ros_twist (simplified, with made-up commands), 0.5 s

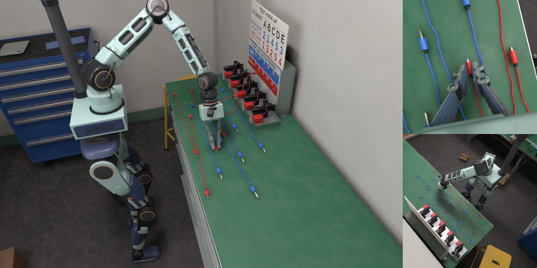R 459 -195 884, 0 -35 -94, -100 0 0, 12. Base. Camera 218 -1159 1772, 14 76 -64, 97 -23 -6

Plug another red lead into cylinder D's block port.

twist: {linear: {x: 0.045, y: 0.065, z: 0.098}, angular: {x: 0.00, y: 0.00, z: 0.50}}
gripper: {position: 0.000}
cmd_vel: {linear: {x: 0.000, y: 0.000}, angular: {z: 0.000}}
